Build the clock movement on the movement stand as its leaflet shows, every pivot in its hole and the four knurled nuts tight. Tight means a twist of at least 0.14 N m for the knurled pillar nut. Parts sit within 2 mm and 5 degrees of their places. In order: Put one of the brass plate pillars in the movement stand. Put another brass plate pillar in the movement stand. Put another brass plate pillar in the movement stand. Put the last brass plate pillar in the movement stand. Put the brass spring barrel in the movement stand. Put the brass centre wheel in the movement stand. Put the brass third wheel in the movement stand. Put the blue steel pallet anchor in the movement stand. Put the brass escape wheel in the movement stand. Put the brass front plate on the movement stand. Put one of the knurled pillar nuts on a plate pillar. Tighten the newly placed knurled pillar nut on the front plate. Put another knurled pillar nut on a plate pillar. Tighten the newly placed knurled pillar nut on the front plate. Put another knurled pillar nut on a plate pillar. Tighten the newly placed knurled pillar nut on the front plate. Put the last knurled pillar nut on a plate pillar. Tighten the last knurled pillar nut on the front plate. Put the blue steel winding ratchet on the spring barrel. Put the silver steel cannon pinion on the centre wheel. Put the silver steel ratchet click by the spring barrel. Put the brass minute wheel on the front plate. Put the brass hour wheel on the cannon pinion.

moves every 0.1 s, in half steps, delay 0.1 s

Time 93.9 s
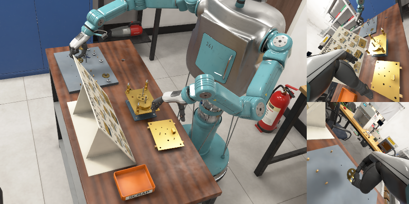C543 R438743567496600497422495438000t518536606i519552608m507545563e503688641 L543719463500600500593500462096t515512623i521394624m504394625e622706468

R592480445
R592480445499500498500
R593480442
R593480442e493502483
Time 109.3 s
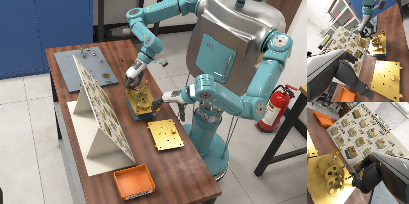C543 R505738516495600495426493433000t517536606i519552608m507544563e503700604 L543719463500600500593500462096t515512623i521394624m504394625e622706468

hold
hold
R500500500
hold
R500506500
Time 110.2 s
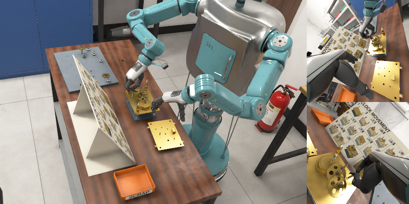C543 R505740516492600496426492434000t517536606i519552608m507544563e503701604 L543719463500600500593500462096t515512623i521394624m504394625e622706468

hold
R500502500
hold
Rt501503499
Rt500501499i500499499
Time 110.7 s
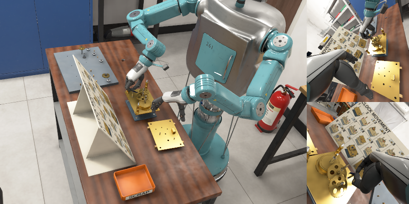C543 R505740516492600497426492434000t517536606i519552608m507544563e503701604 L543719463500600500593500462096t515512623i521394624m504394625e622706468

Rt500499500i500501500
Rt500498500i500502500
Rt500498500i500502500
Rt500497500i500503500
Rt500494500i499509500m500499504
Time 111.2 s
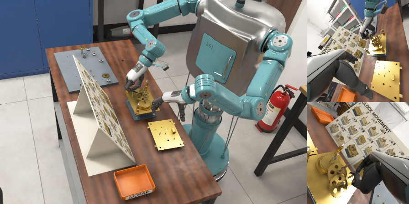C543 R505741516492600497426492434000t517535606i519554608m507544563e503701604 L543719463500600500593500462096t515512623i521394624m504394625e622706468

Rt500496500m500500506
Rt500499500m500500506
Rm499500506
Rm499499505
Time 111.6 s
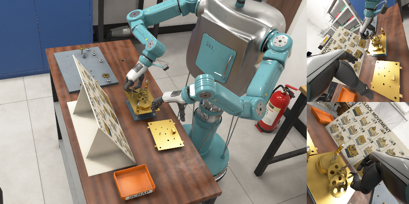C543 R505741516492600497426492434007t517531606i518563608m507544569e503701604 L543719463500600500593500462096t515512623i521394624m504394625e622706468

hold
Rm500500502
hold
hold
R499486503
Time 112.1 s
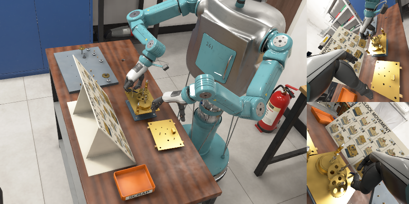C543 R505740516492600497426492434007t517532606i518563608m506543574e503701604 L543719463500600500593500462096t515512623i521394624m504394625e622706468

R493470509
R472460533
R452460556
R439476573
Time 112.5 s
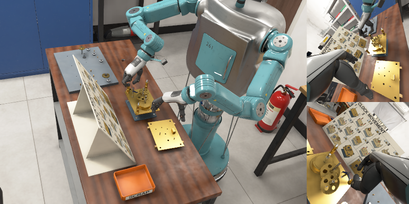C543 R498732524492600496426491434007t517532606i518563608m506543574e501697611 L543719463500600500593500462096t515512623i521394624m504394625e622706468

R434496581
R433506584501498497500e500468600
R433508584e506464593
R430510583
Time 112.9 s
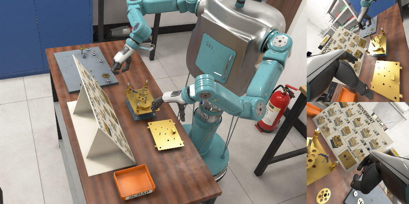C543 R485733539493600497426493433007t517532606i518563608m506543574e501691631 L543719463500600500593500462096t515512623i521394624m504394625e622706468

R430512583499500498500
R431512585
R433510584
R433510584
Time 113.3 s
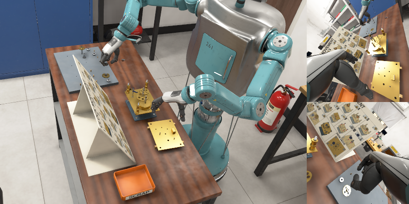C543 R469736559494600497426493433007t517532606i518563608m506543574e505684647 L543719463500600500593500462096t515512623i521394624m504394625e622706468

R430510583499498498500
R430512583
R431510585
R433512584502500499500
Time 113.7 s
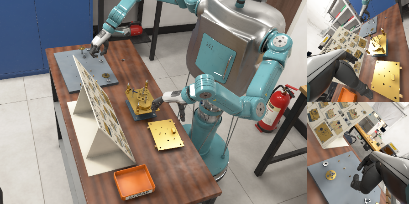C543 R454738577495600496427494432007t517532606i518563608m506543574e509679657 L543719463500600500593500462096t515512623i521394624m504394625e622706468

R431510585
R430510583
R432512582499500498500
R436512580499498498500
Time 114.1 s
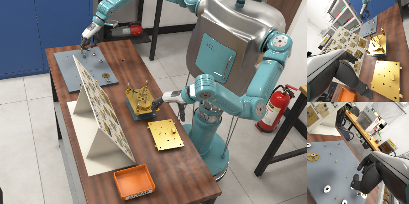C543 R439741594496600496427495432007t517532606i518563608m506543574e511677659 L543719463500600500593500462096t515512623i521394624m504394625e622706468

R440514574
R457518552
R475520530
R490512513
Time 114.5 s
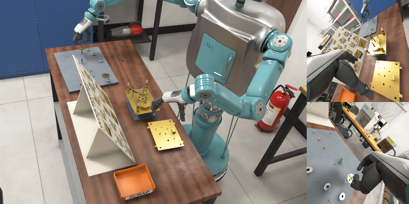C543 R431744604496600496427495431007t517532606i518563608m506543574e510679657 L543719463500600500593500462096t515512623i521394624m504394625e622706468

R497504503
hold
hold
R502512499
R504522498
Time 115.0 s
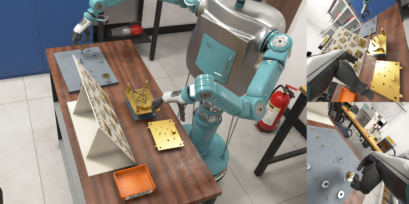C543 R431746604496600496428495431007t517532606i518563608m506543574e510680657 L543719462500600500593500462096t515512623i521394624m504394625e622706468

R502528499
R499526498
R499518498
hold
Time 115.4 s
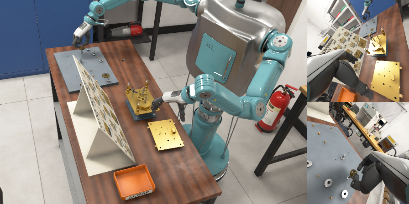C543 R431750604496600496427495431007t517532606i518563608m506543574e509682656 L543719463500600500593500462096t515512623i521394624m504394625e622706468

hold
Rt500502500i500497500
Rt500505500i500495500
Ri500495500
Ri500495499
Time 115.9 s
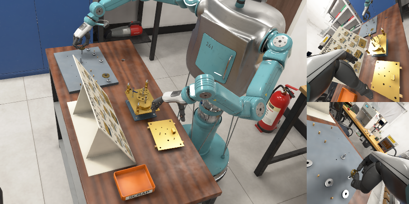C543 R431750604496600496427495431000t517536606i518559608m506543574e509682656 L543719463500600500593500462096t515512623i521394624m504394625e622706468

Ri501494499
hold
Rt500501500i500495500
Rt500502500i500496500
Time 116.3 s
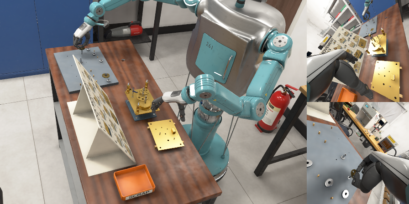C543 R431750604496600496427495431000t517537606i519554608m506543574e509682656 L543719463500600500593500462096t515512623i521394624m504394625e622706468

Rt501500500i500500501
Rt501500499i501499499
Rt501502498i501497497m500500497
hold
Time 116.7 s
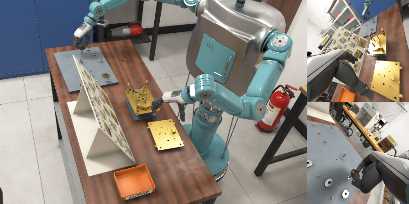C543 R431750604496600496427495431000t518537606i519553608m506543572e509682656 L543719463500600500593500462096t515512623i521394624m504394625e622706468

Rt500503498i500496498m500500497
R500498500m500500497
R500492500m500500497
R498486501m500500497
